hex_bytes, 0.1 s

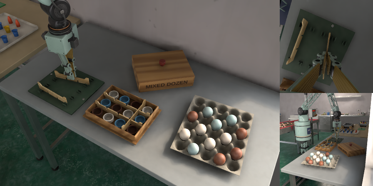R -309 837 918, 0 100 0, 30 0 95, 3. Base. Camera 876, 0 72 69, 100 -1 0

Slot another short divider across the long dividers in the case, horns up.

7FF7FF79C800800800FFF800800800
